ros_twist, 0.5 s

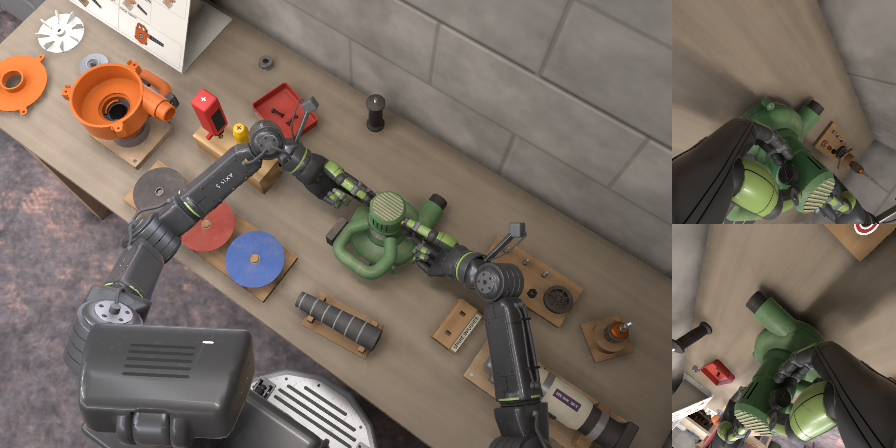R 521 -42 145, 8 100 0, 13 -1 -99, 31, tips 15 24 124, 24 70 126, 6 69 126, -10 41 63, -21 39 59. L 529 67 144, -9 -100 1, -33 3 94, 31, tips 15 -24 124, 24 -70 126, 7 -70 125, -10 -39 64, -21 -39 59. Base. Camera 93 -218 1363, 27 23 -93, 54 -84 -5

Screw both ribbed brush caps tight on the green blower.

right_twist: {linear: {x: -0.001, y: 0.001, z: 0.001}, angular: {x: -0.16, y: -1.74, z: 0.02}}
right_gripper: {position: 0.031}
right_thumb: {thumb_x: 0.000, thumb_y: 0.000, thumb_z: 0.000}
right_index: {index_x: 0.000, index_y: 0.000, index_z: 0.000}
right_middle: {middle_x: 0.000, middle_y: 0.000, middle_z: 0.000}
right_ring: {ring_x: 0.000, ring_y: 0.000, ring_z: 0.003}
right_little: {little_x: 0.000, little_y: 0.000, little_z: 0.000}
left_twist: {linear: {x: -0.001, y: -0.002, z: -0.001}, angular: {x: 0.16, y: 1.73, z: 0.00}}
left_gripper: {position: 0.031}
left_thumb: {thumb_x: 0.000, thumb_y: 0.000, thumb_z: 0.000}
left_index: {index_x: 0.000, index_y: 0.000, index_z: 0.000}
left_middle: {middle_x: 0.000, middle_y: 0.000, middle_z: 0.000}
left_ring: {ring_x: 0.000, ring_y: -0.002, ring_z: 0.001}
left_little: {little_x: 0.000, little_y: 0.000, little_z: 0.000}
cmd_vel: {linear: {x: 0.000, y: 0.000}, angular: {z: 0.000}}
